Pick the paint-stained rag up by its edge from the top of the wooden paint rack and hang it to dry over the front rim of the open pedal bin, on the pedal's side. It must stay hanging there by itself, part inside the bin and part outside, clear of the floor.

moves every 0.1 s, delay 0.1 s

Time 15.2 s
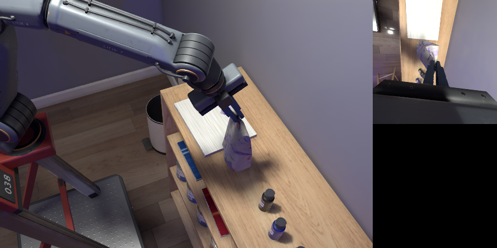C552 R535676389544588517582453533007e402594399

hold
hold
hold
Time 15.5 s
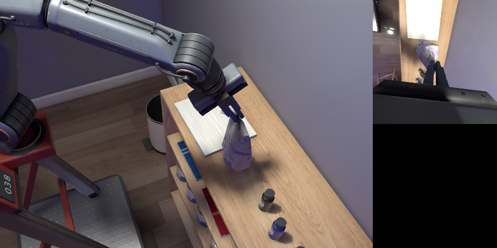C552 R535676389544588517582453533007e402594399

hold
hold
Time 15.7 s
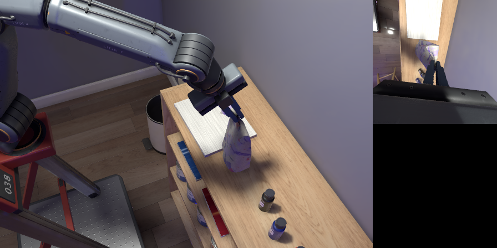C552 R535676389544588517582453533007e402594399

hold
R500499501
R497497508
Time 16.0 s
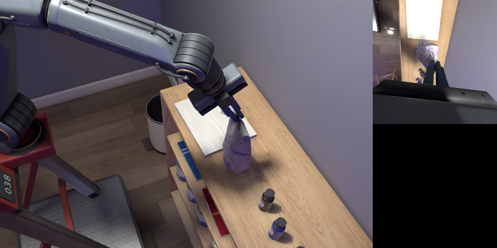C552 R535676389544588517582453533007e402594399

R493495518
R487493530
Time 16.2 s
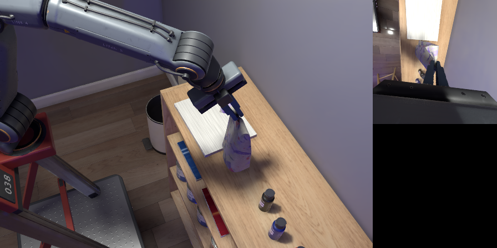C552 R533675393544588517582453533007e400593400

R484492539
R481491546
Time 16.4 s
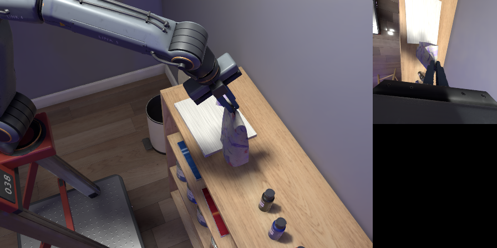C552 R531674398544588517582453533007e398593401

R479493550
R477496553
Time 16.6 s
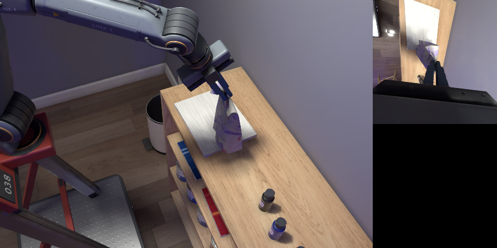C552 R527672408544588517582453533007e393591404

R478499553
R478500554
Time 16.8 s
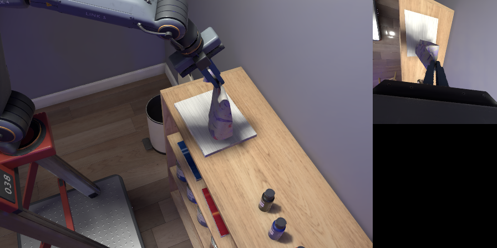C552 R522672419544588517582453533007e388590406

R478500554
R478500553
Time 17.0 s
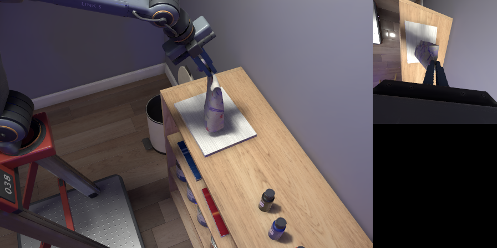C552 R518671431544588517582453533007e384589407

R478501553
R477500553
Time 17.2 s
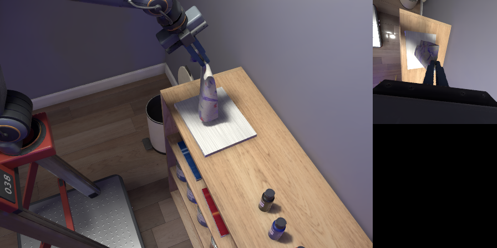C552 R512672444544588517582453533007e379589409

R478500554
R478500554
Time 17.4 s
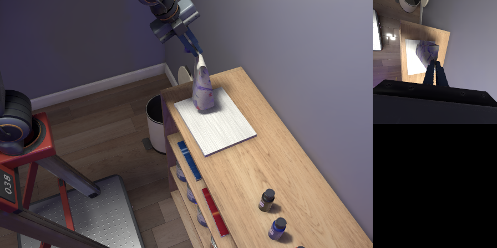C552 R507672455544588516582453533007e378589410

R478500554
R478500553
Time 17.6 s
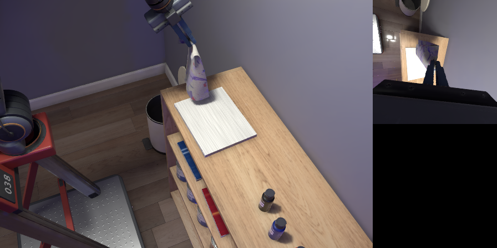C552 R502672467544588516582453533007e377589411

R478500554
R478501554
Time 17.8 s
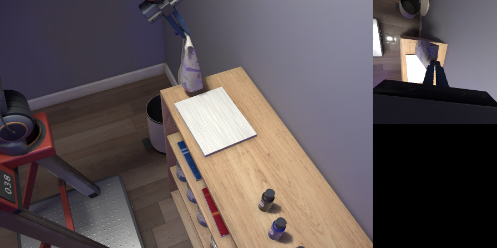C552 R499672475544588516582453533007e378589411

R478501553
R478502552
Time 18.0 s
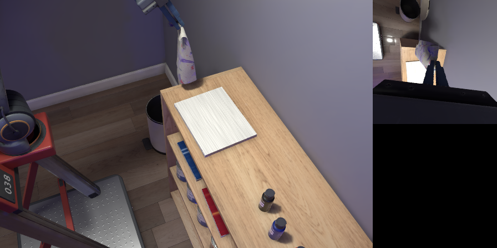C552 R494672486544588516582453533007e378589413

R478504553
R478509553
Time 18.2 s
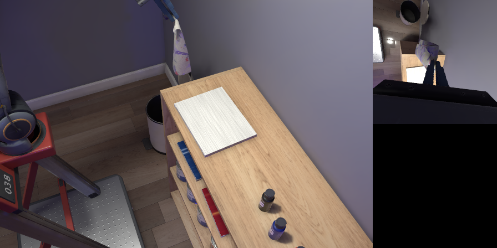C552 R490672497544588516582453533007e380589416

R478513552
R479519550
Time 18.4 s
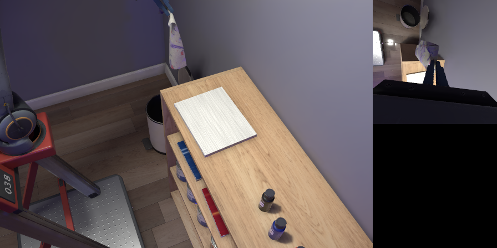C552 R484675511544588516582453533007e383591423

R480524548
R482530545
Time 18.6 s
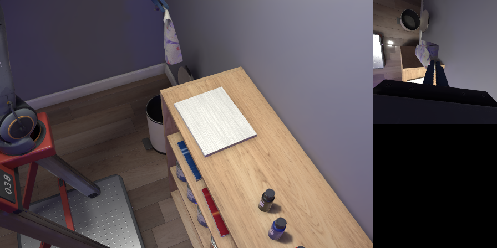C552 R480680522544588516582453533007e385592429

R483534541501499500500
R485540538
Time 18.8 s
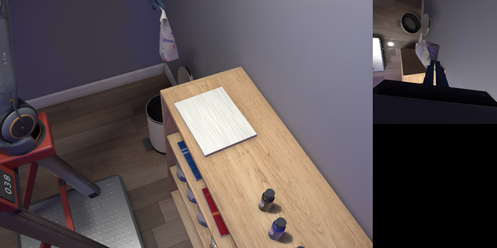C552 R477685528544588516582453533007e386593432

R486543534
R488547530
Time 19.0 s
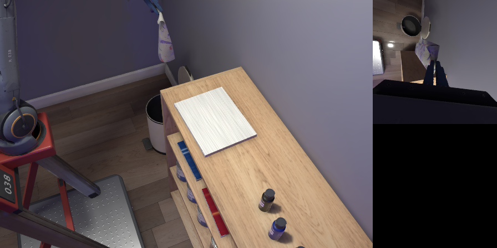C552 R473696538544588517582453534007e389597442

R488550527
R490552523
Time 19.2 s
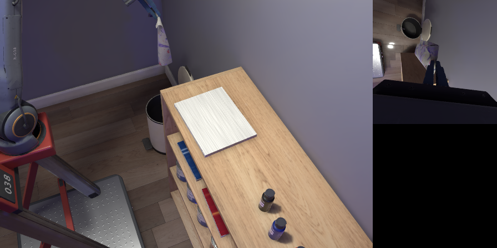C552 R471704542544588517582453534007e390598445

R491553521
R492553520
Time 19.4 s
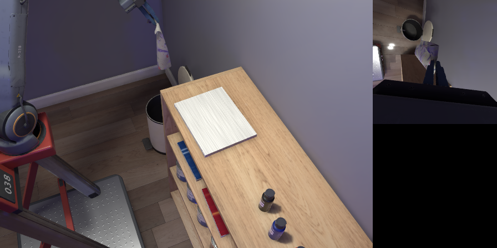C552 R469715547544588517582453534007e393602451

R492553521501499500500
R492553521
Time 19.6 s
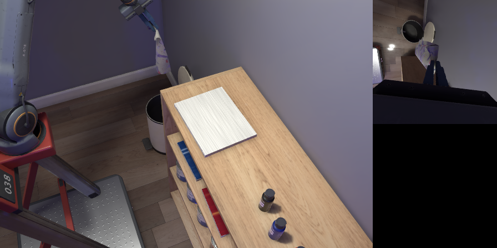C552 R467726551544588517582453534007e395606458

R491553520
R491552520
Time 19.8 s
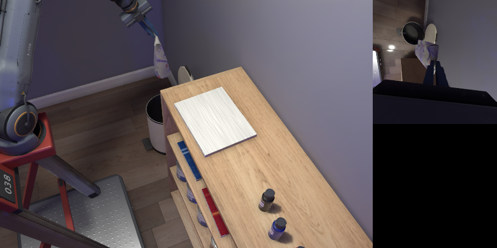C552 R465740556544588517582453534007e397614468

R492553520
R492553520
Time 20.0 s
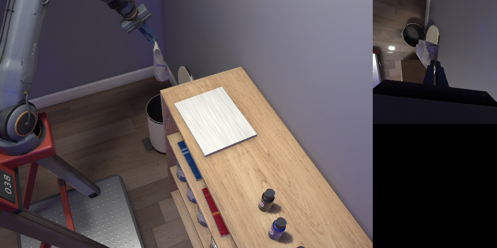C552 R463751561544588517582453534007e399620475

R491554520
R492552520
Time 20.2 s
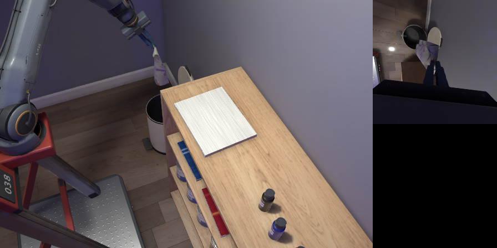C552 R462763565543588517582453534007e400628482

R492551520
R493547518
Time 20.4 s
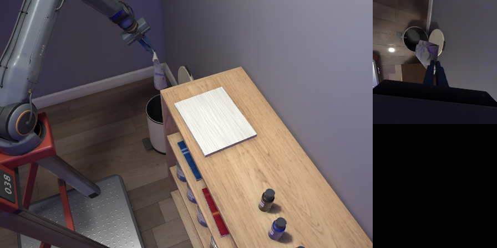C552 R460774569543588517582453534007e401636488

R494539515
R495530511
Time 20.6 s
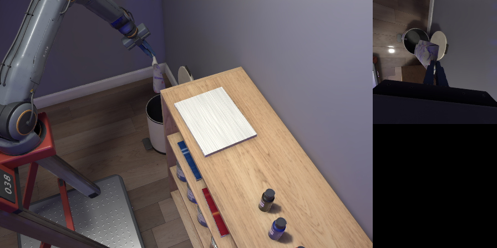C552 R459781571543588517582453534007e401640490

R496520507
R498510504
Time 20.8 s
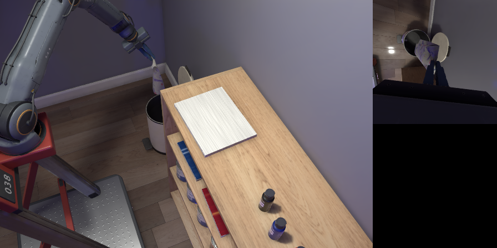C552 R458788574543588518582453534007e401647495

hold
hold
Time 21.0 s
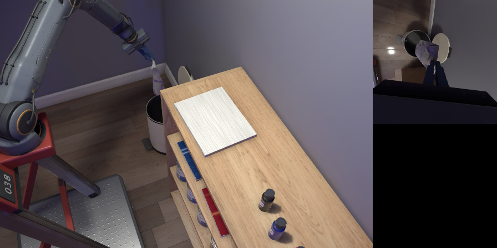C552 R457788574544588518582453534007e401647495

hold
hold
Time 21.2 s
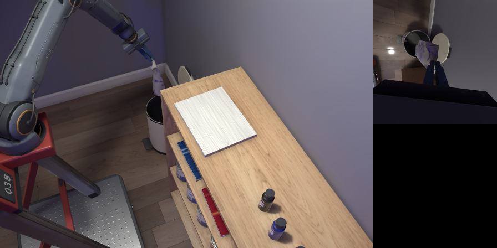C552 R457788574544588518581453534007e401648495

hold
hold
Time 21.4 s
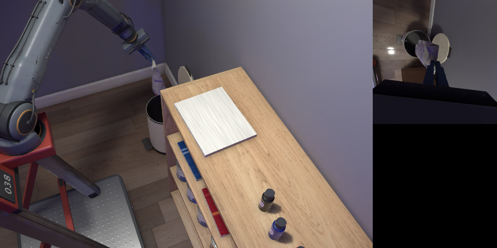C552 R458788574544588518581453534007e401647495

hold
hold
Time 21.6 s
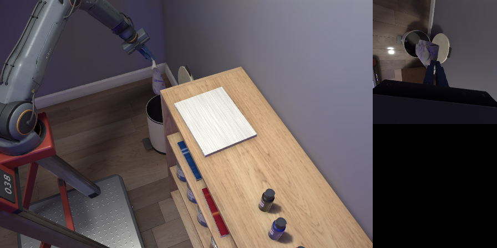C552 R458788574543588518581453534007e401647495

hold
hold
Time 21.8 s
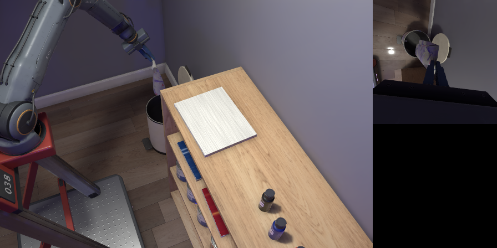C552 R458788574543588518581453534007e401647495

hold
hold
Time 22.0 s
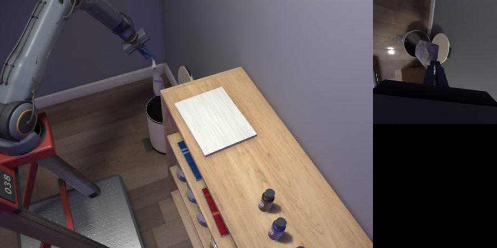C552 R458788574543588518581453534007e401647495

hold
hold
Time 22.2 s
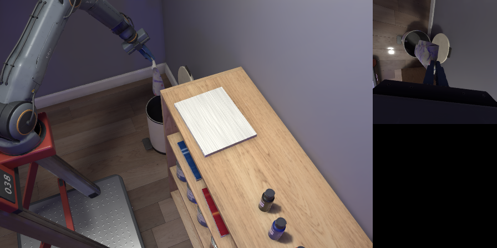C552 R458788574543588518581453534007e401647495

hold
R500509500
R500520500
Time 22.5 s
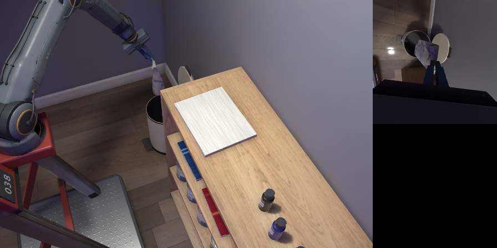C552 R458788574544588518581453534007e401648495

R501532501500499500500
R501539501
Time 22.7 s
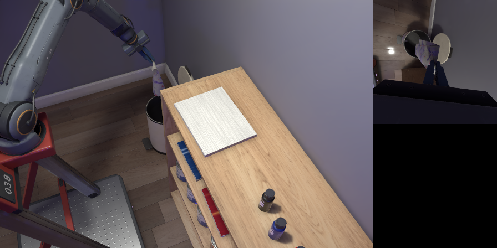C552 R458794574543588518581453534007e402653497

R501548500
R501551501
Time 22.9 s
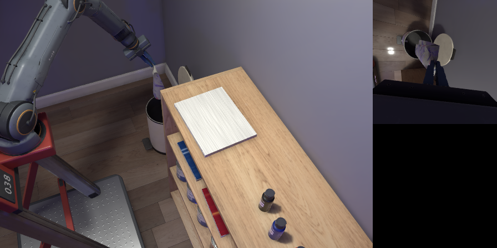C552 R458803574543588518581453535007e403660500

R501553501
R500553501
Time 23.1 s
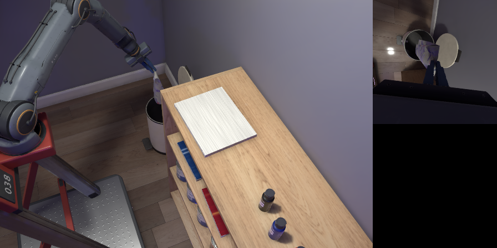C552 R458814575543588518581453535007e404670502

R499553500
R498552500
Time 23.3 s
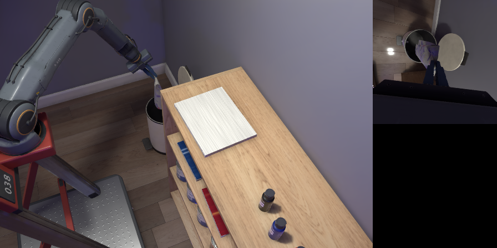C552 R458825575543588518581453535007e404680504

R496550499
R493549498
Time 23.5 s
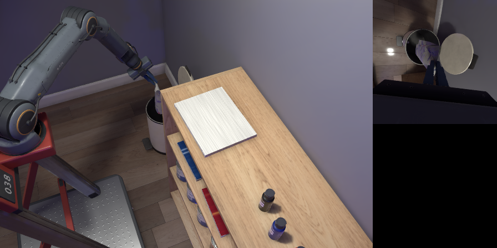C552 R458834575543588518581453535007e405685504

R491546497
R489543496
